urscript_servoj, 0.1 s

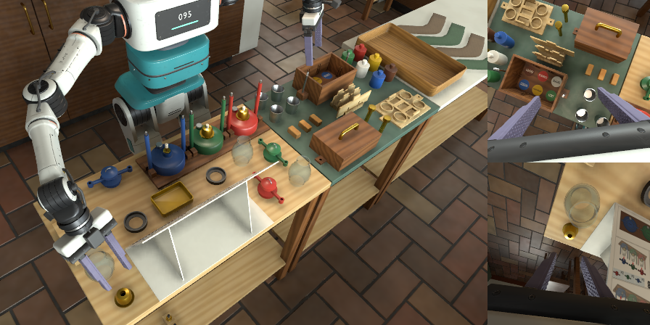R joints 80 55 -77 41 -82 64 146, 648 -541 123, 46 14 -88, -28 96 0, 56. L joints 113 96 -92 128 -92 101 -120, 345 443 229, 22 13 -97, 50 -87 0, 128. Torso joints 377. Base. Camera 1107 -633 1059, -45 47 -76, 63 77 10
servoj([1.3882, 0.9537, -1.3354, 0.7153, -1.4278, 1.1203, 2.5468]) # right
rq_move(144) # right
servoj([1.9693, 1.6723, -1.6074, 2.2323, -1.6144, 1.7555, -2.0897]) # left
rq_move(0) # left
set_torso([0.377])
set_base([0.000, 0.000, 0.0000])

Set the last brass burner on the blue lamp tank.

servoj([1.2936, 0.9213, -1.3220, 0.6638, -1.3956, 1.0364, 2.4929]) # right
